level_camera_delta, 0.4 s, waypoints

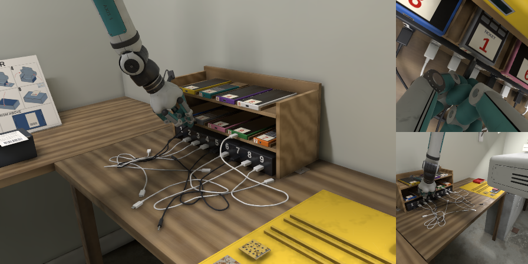R -62 371 1099, 48 84 25, 33 10 -94, 3, tips 0 -4 142, -21 7 90, 7 8 148, 15 1 114, 9 -7 116. Base. Camera 459, -2 34 94, 100 7 0

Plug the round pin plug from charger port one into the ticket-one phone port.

R500500500500500500518t500482502i501500503m506508500r497485484l507512484 B500500500
